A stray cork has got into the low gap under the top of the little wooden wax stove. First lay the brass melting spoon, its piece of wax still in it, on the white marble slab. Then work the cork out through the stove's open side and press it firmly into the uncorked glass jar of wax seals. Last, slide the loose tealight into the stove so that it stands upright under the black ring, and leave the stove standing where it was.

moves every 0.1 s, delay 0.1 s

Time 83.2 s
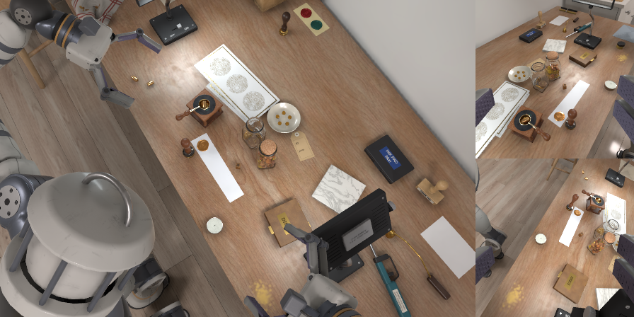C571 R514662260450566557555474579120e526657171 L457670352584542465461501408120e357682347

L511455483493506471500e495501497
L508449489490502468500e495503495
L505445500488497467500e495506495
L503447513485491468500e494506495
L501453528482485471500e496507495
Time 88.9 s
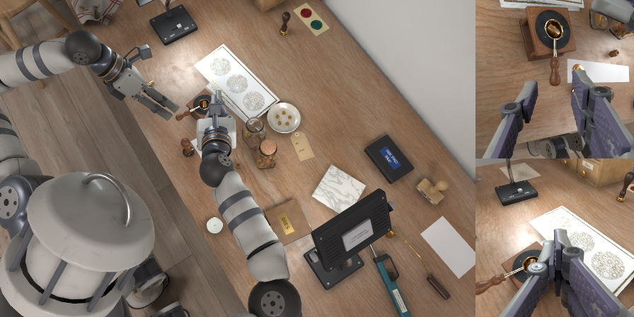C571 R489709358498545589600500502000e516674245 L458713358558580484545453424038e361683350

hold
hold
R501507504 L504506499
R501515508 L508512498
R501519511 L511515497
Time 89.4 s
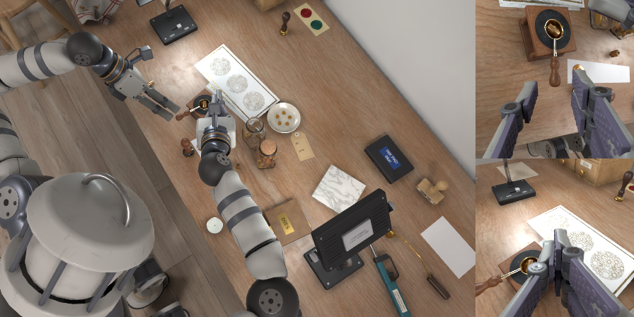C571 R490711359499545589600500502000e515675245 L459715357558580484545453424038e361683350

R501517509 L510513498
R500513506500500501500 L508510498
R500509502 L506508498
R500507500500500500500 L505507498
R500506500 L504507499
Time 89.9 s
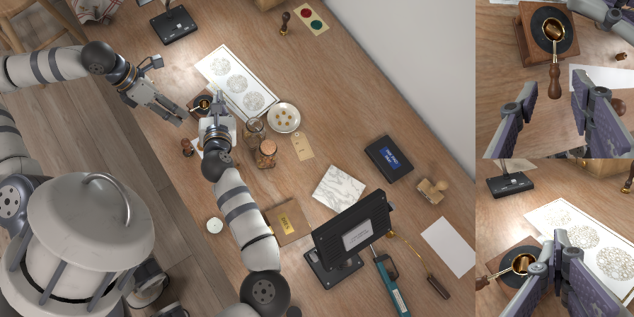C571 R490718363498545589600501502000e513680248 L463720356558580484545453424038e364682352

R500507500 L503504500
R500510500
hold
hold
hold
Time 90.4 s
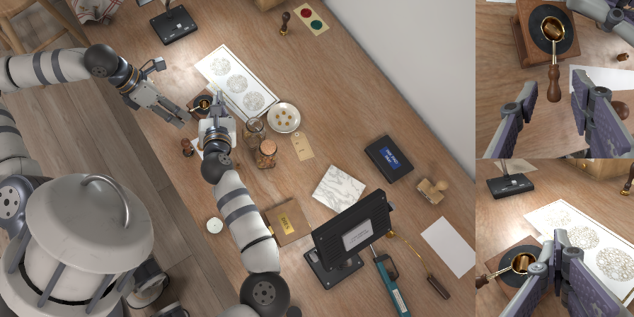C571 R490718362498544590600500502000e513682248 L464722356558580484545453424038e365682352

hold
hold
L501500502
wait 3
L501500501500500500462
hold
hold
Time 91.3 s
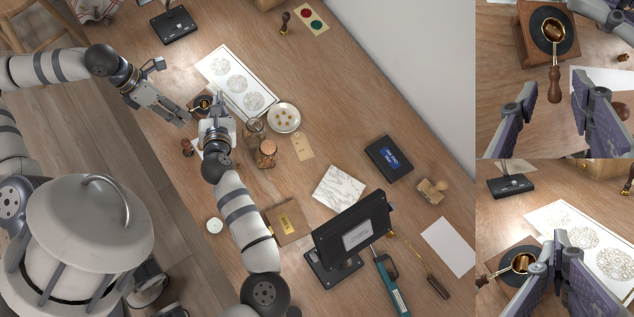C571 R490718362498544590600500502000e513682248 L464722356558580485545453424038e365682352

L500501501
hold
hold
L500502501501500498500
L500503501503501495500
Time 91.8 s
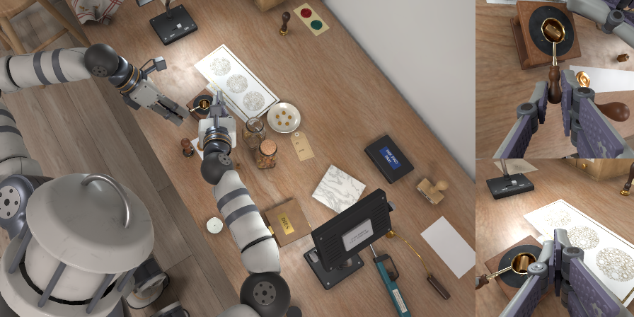C571 R490718362498544590600500502000e513682248 L464722356558580485545453424014e365682352

L500505500505501492500
L500506500506500491500
L500507500506500491500
L500507501505501491500
L500506501504501493500
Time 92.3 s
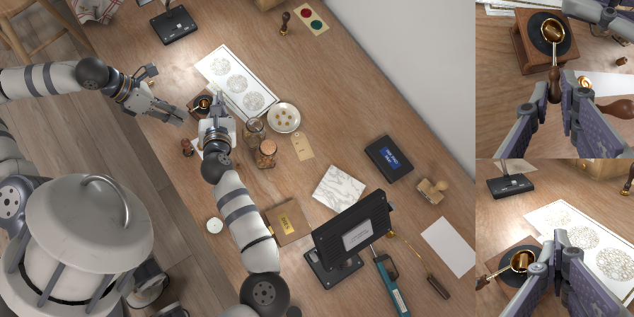C571 R490718362498544590600500502000e513682248 L464723356570571492537454419014e359685347

L500506501503500494500
L501505501503500496500
hold
hold
hold
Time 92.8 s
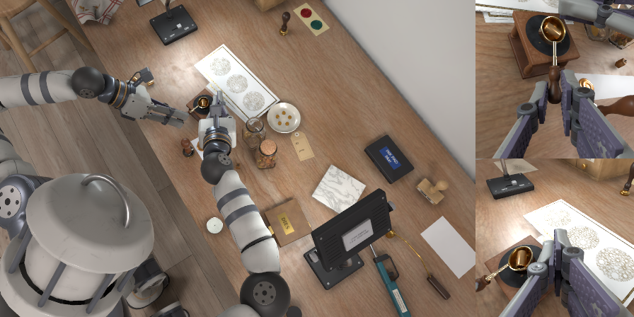C571 R490718362498544590600500502000e513682248 L464725356576565495533455417014e355687344

R500503499 L500497501498499503500
R500496498 L501492502496498505500
R500488495 L502488502496498506500
R501481492 L501487500496498506500
R500475485 L501488500496498506500
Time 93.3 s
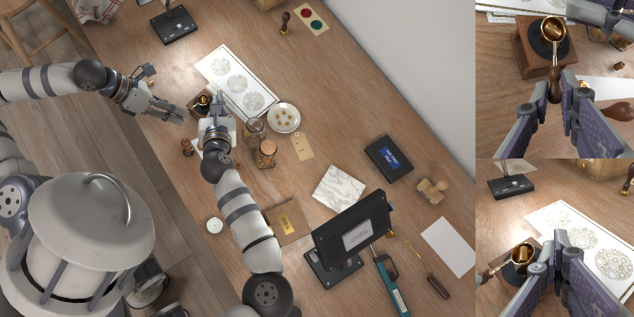C571 R490715361498545589600500502000e514679248 L464721356571570493538454420014e357686346

R500473478 L501488500496498506500
R496476471500497496500 L501487500497499506500
R491483467501495492500 L500485499497500506500
R486495466501493488500 L501482500497502506500
R483505468501491485500 L504479499496503506500
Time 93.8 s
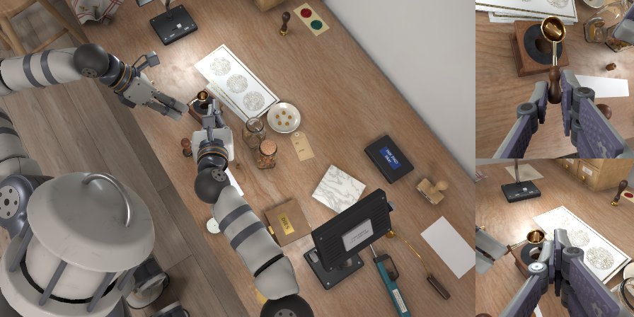C571 R487704347498544590600493506000e521670238 L464714356563577490544453423014e362683350

R482511468501490484500 L514478494497503505500
R482512468501490484500 L527479489498502503500
R481512468501490484500 L539483485499501502500
R480512468501490484500 L546485483499500501500
R482512470501491485500 L548487482
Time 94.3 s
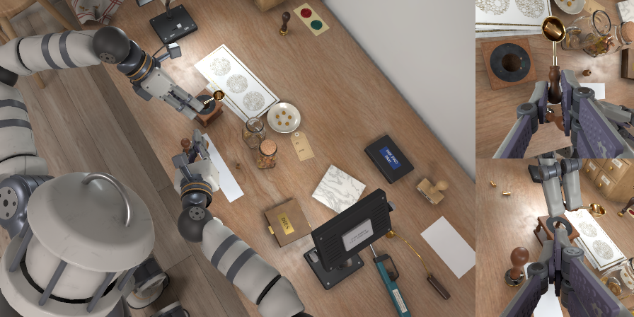C571 R478709331495543590591464522000e525670231 L477703351556581484545454424014e377675358

R484510473501492486500 L548487482500499500500
R487508479501493489500 L549488482
R491506486500495493500 L550489481
R496504493500498496500 L549493480499500500500
L548497478
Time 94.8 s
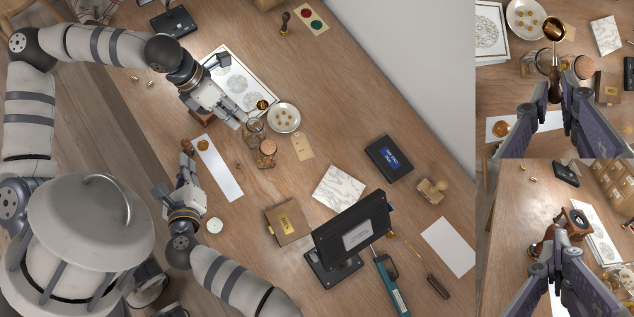C571 R471712320493543590579447531000e526669228 L503697341555582484546454424014e403662362

L547503477499499500500e547494492
L546507475
L545512473
L543516473500499500500
L541521472
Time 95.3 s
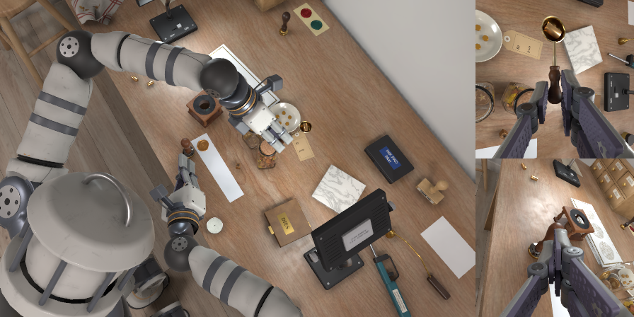C571 R471713319494543590579447530000e526669228 L527700328553583483547454425014e428658357

L538523472
L537525471499500499500
L536526471499500500500
L533525474
L530523476
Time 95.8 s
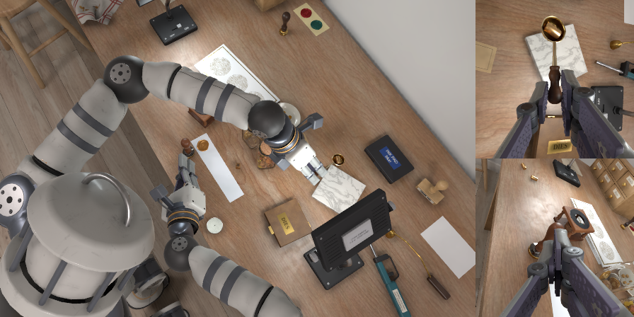C571 R471713319494543590579447530000e526669228 L546712312552584482549454426014e450661345

L523517483500499499500
L516512488
L508506495
R499500500
L500501501
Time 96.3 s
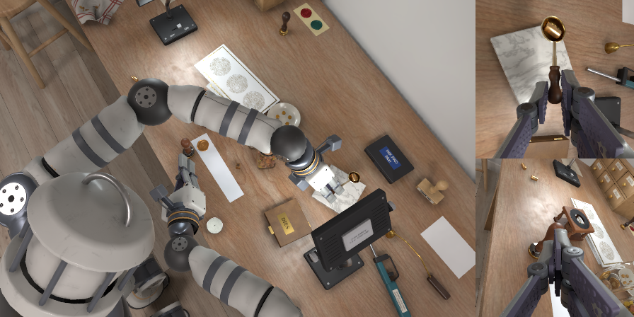C571 R471713319494543590579447530000e526669228 L555718305552583482549454426014e461666336

L500501501
L500502501
L500509500
L500516500
L500518500
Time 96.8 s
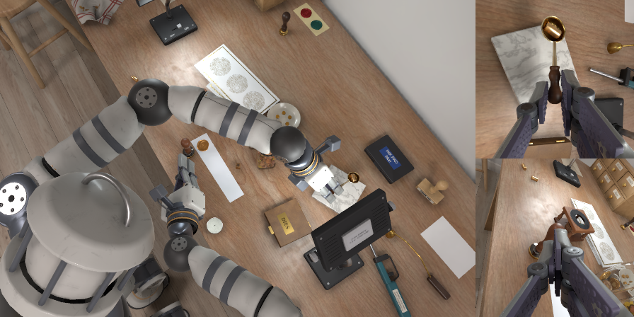C571 R471713319494542590579447530000e526669228 L555721305552583482549453426014e461667336

L500515501
L500510501
L500508500
hold
hold
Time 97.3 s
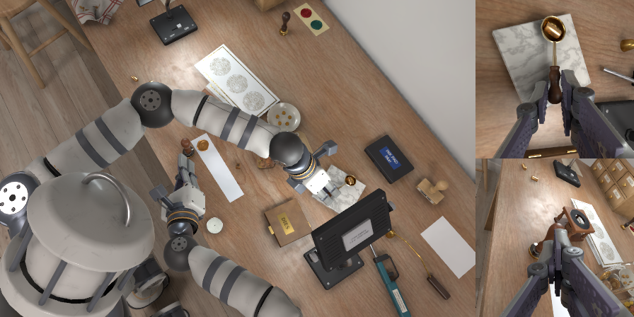C571 R471713319494543590579447530000e526669228 L555727306552583482549453426014e461670336

hold
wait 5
R500500500500500500538 L500500500499500500512
hold
hold
hold
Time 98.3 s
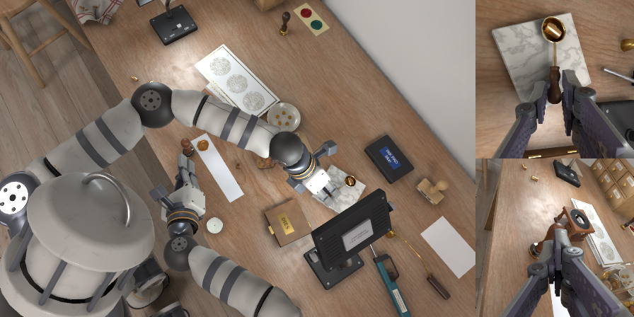C571 R471713319494543590579447530000e526669228 L555727305552583481549453427023e461671336

L499501500
hold
hold
hold
L499498500
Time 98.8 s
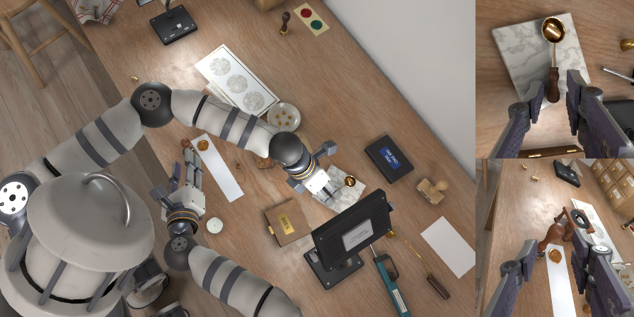C571 R471713319494542590579447530038e526669228 L555727305552583481549453427026e461670336

L496492501
L494486502
L493483503
L493477503
L492468503
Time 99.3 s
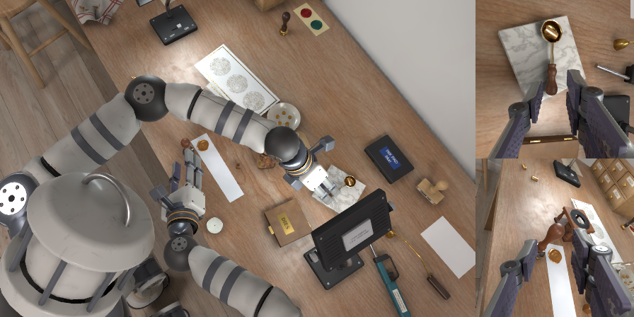C571 R471713319494542590579447530038e526669228 L552721306552583482549453427026e459667338

L486461508499500500500
L475463514496500499500
R500500500 L465468522493499497500
L459475527491499496500
L457480529491499496500
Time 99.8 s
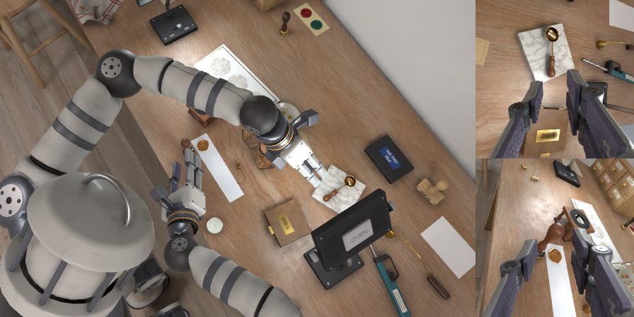C571 R471713319494542590579447530038e526669228 L540703314556580477548446431026e447660347

L456483530490499497500
L456486531490499496500
L456490533490499496500
L457495535490499496500
L457501536490499497500
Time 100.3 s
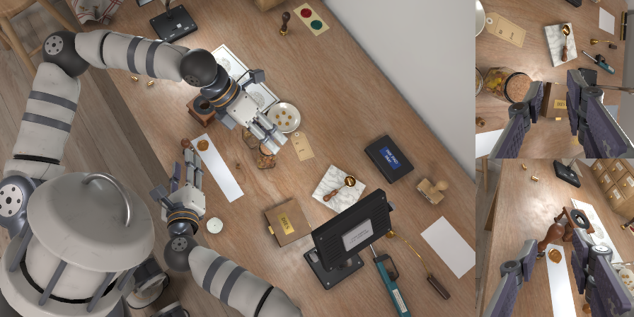C571 R471713319494542590579447531038e526669228 L518695330563570466544431442026e418664361

L458506537490499496500
L459510537490499496500
R505500501500498497500 L461512538490499496500
R514500502501496493500 L461514538490499496500
R524500504501492487500 L461515538491499496500
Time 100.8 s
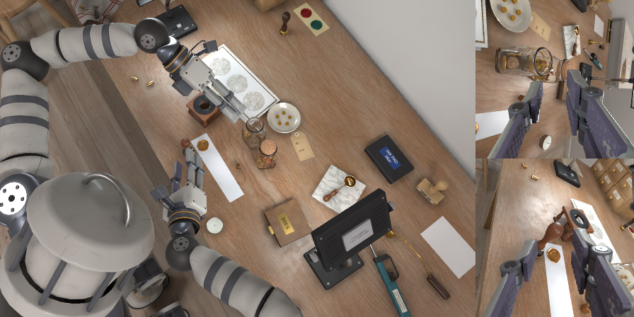C571 R472713320493542590577445532038e527669228 L496699349569557456540419457026e393674363

R533501506502489481500 L461514538491499496500
R533501512502487477500 L461514539491499496500
R528501520502486476500 L461515539491499496500
R519502530502486475500 L463517537491499496500
R510503538503486475500 L468520532490499495500
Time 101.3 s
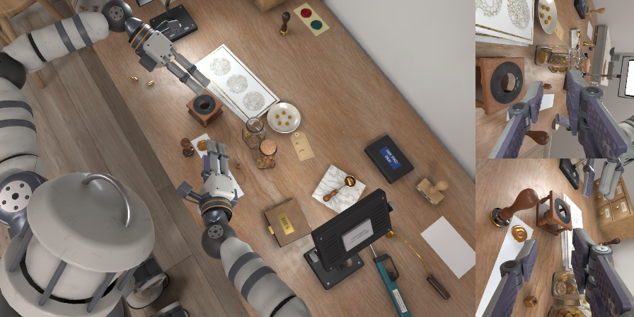C571 R487713326489542590543421543038e527661223 L476706369574544449533410472026e379679359

R504503537502488479500 L478519523492500495500
R501502526501492486500 L489516512494501496500e507509502
R500501516501495491500 L497513503496502496500e507513502
R500501512501496493500 L500513500497502496500e506522500
R500500513501497493500 L499512501497502495500e505522499
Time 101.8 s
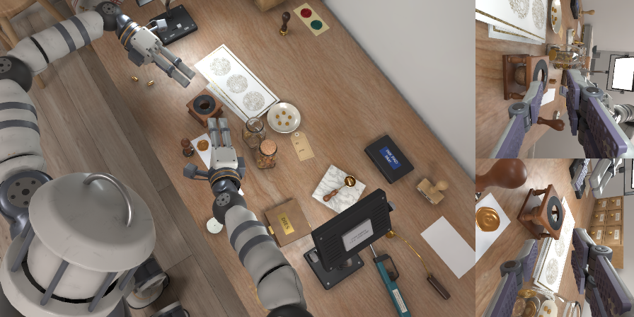C571 R489714341486543589511411545038e520657234 L468714376576531443525405482026e380683360

R500502513501497493500 L499514501496501495500e505520499
R500501514501496493500 L500513500495502494500e509521499
R500502515501495492500 L501517498494503493500e513524499
R500501513501496493500 L501516499495502494500e511520499
R500501507501498496500 L501510499e506511499
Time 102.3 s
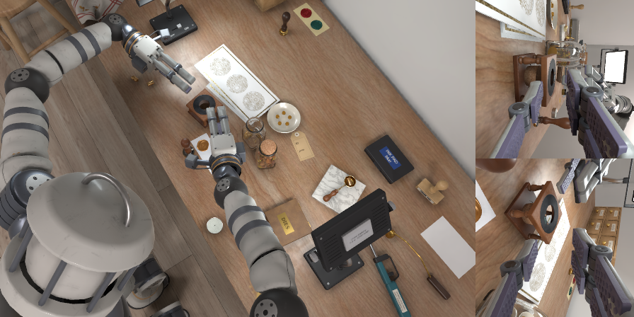C571 R489715348485544589495410544038e516657240 L468722376577518438514402490026e384694359

hold
hold
L500501500500500500500
hold
hold
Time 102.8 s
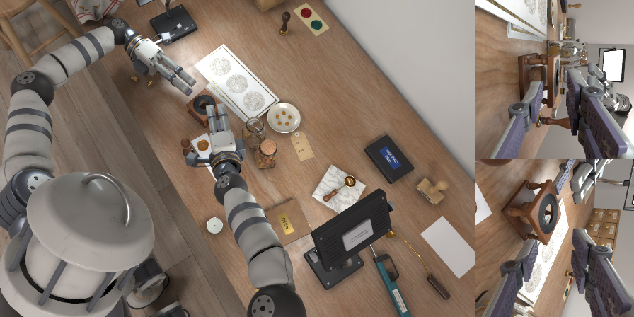C571 R490715349485544589493410543038e515658241 L468723376577516438512401491026e386697359

L500499500500500500532
hold
hold
hold
hold
hold
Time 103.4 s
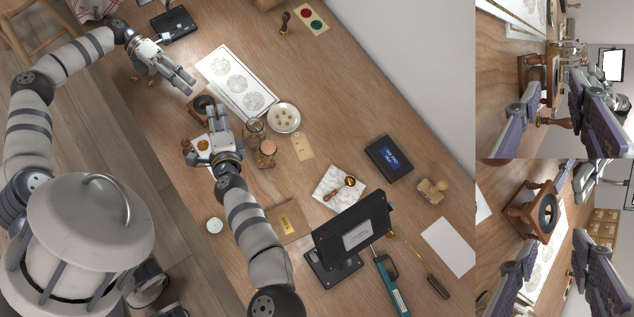C571 R490715349485544589493410543038e515658241 L468723376577516438512401491039e386697359

hold
hold
R500504503 L502501498
R500511507 L505501494
R500517511 L507501491
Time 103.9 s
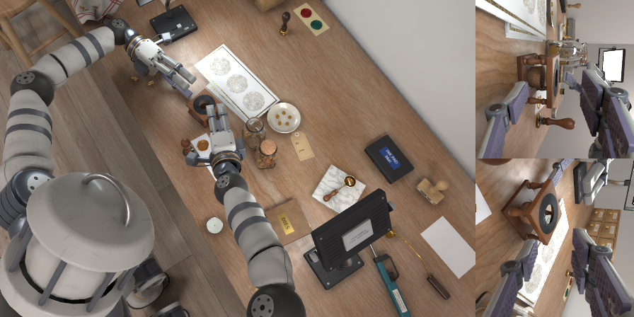C571 R490716350485544589493410543038e515658241 L469723375577516438512401490058e386697359

R501519512 L508500491
R499517512 L508500492
R496512511 L508500492
R494507509 L508500492
R493504508 L508500492
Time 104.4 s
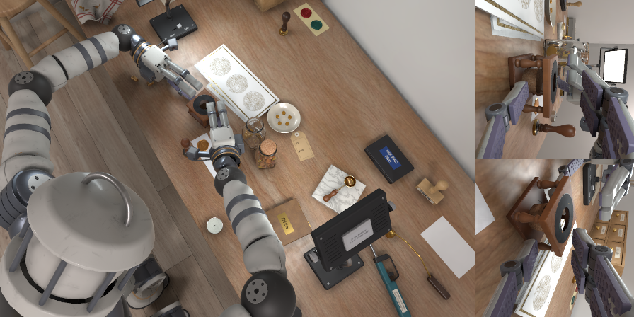C571 R489724356485544589493410543038e513667247 L473723371577516438512401491058e385697359

R493502507 L506500494
R495501505 L504501496
R497500503 L503500497
R498500502 L502500498
L502500498
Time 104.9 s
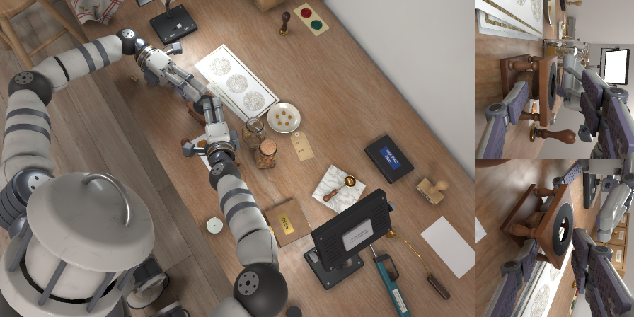C571 R486725359486544589493410543038e510668250 L476723368577516438513401490058e384697359

R498500501
hold
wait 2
L502499499
R498499500 L502498498
R499498500 L503497497
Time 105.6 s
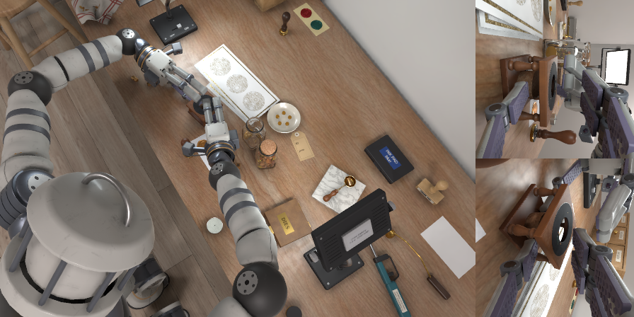C571 R486725359486544589493410543038e510668250 L476723368577516438513401490058e384697359

R500497499 L503497497
R501498498 L504497496
R502499497 L505498495
R503499497 L506499494
R503500496 L506500494
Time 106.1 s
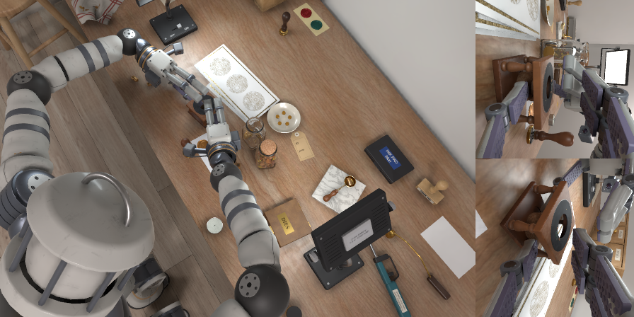C571 R487724358486544589493410543038e511667249 L477722367577516438513401490058e384696359

R503500496 L506500494
R503500496 L506500494
R502501498 L505500495
R501501499 L504501496
R500501500
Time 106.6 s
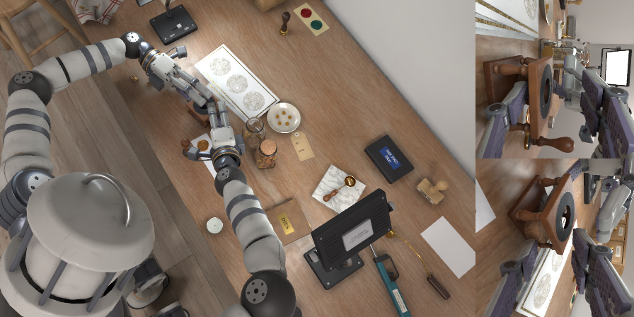C571 R490724355486544589493410543038e513667247 L479723365577516438513401490058e384697359

R499500499
R499495494 L501500499
R500487488 L500501500
R503475484 L502500498500501499500
R504466481500501501500 L505500495500502499500
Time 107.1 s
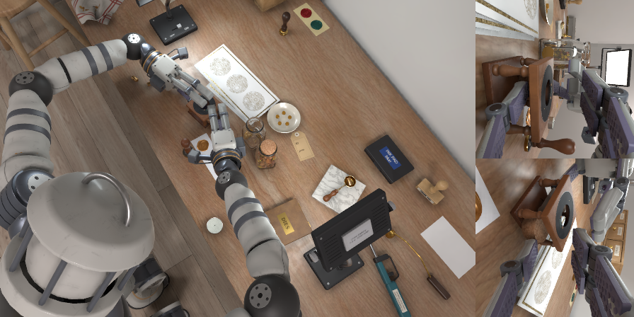C571 R490722353486544589493410543038e515665244 L480723364577516438512401490058e385697359

R504466476498503504500 L507500494499502499500
R504471471496506507500 L507500493
R505479466494509510500 L507501493499501499500
R505486463493510512500 L507500493499501499500
R505490462493511513500 L508500493499502499500
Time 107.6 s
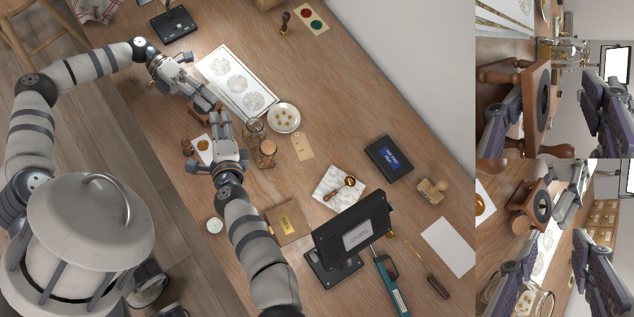C571 R492707339489547588505412547038e516646233 L483723361575514435510401491058e387699359

R505490461492512514500 L509500492
R505490461492511514500 L508501491500501499500
R505490462492511513500 L506500493
R505490462492512513500 L498500501
R505489462493512513500 L490500511500499500500
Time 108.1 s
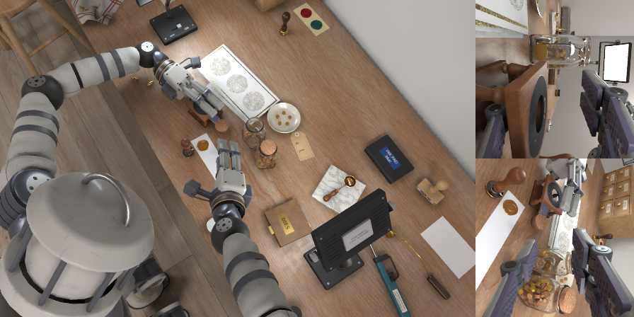C571 R494702319494555583535423554038e514633217 L487723357574512434509401492058e390701359

R505491465493511513500 L485500516501498501500
R505492469493510511500e490485471 L484499516
R505491469494510511500e501497466 L482499517501499502500
R505491466494510512500e509507460 L480499519502499503500
R505491463493510513500e511512457 L479498521503499504500
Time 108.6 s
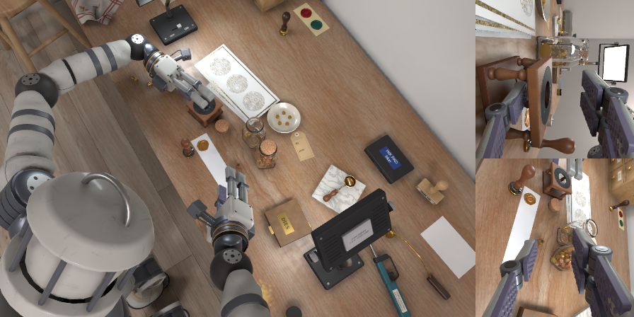C571 R497697301497563577560439552038e510625200 L480723364575514435510401491058e387698359

R503491462492510513500e511517457 L480496520505499505500
R503491462492511513500e513524457 L484494517506499507500
R503491461492511514500e513530459 L490493511506499508500
R504492467493510512500e509526466 L495493506505499507500
R502496481496505507500 L498496502503499504500
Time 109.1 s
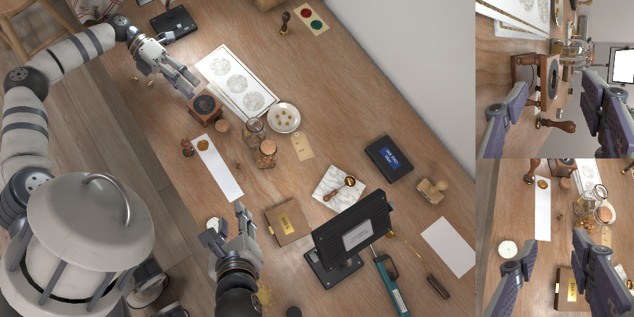C571 R499691281496571570581461543038e516635177 L470721374574527439521404483058e384693360

hold
hold
R500500500499500500500
hold
R500500500
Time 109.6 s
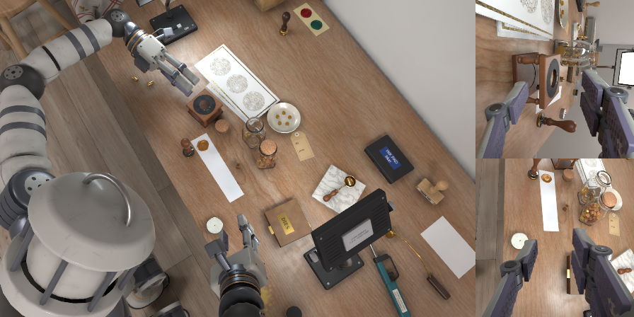C571 R500690277495573568585468541038e517639172 L470720374574531440524405481058e383691360

R501499495499502502500 L500496500500500500492
R502495480496507507500e502514482 L499486500
R503490467494510511500e503525472 L497477498502501500500
R505490461493511513500e502530469 L494473492506504499500
R505491463493511513500e499528473 L490477484511508498500e488479497
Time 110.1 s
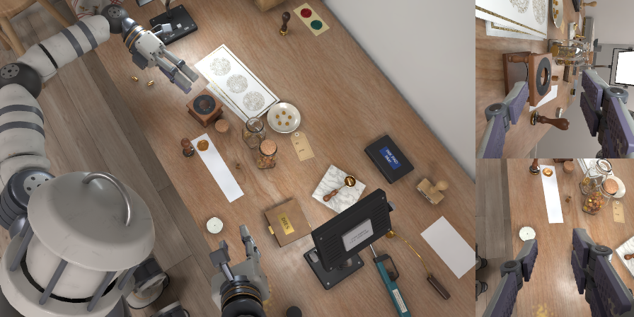C571 R500688269494576565591477535038e518644166 L469715374574532440524405480057e381689359

R503491466493510512500e498523478 L486487476517512498500
R502493472494508510500e499519485 L483496470521514497500
R502495480496506507500e499514490 L484501468523516497500
R502498488497504505500e499508495 L487502470523516497500
R501499495 L493501474522516497500
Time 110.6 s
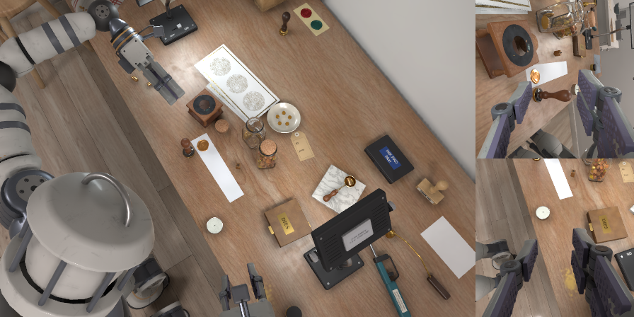C571 R502684253489580559598498521038e517656155 L463709361563548439513416447050e372679357

L500502479523516497500
L509501485523516497500
L516502489523516498500
L524502494522516498500
L530502499522516497500e535510514
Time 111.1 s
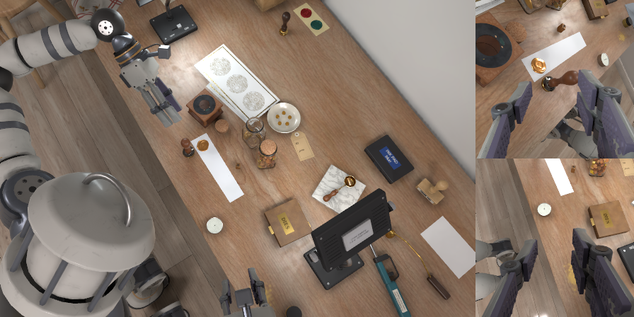C571 R502684252488581558598500519038e517656155 L464709351549570448490445417050e374679357

L535502502523516497500e541507513
L537501504523515497500e544505511
L537502504523515497500e543506508
L534504504521513496500e536506504
L527510503517510497500e527503502
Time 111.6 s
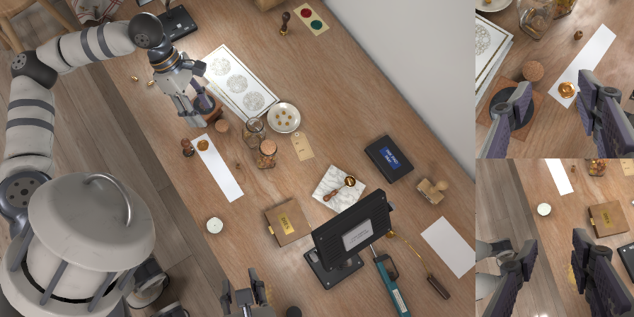C571 R502684252488581558598500519038e517656155 L482710352540585467462483409050e395683363

L519516502511507498500e516505500
L510521501506503499500
L503517500
L499512499500500500500
hold
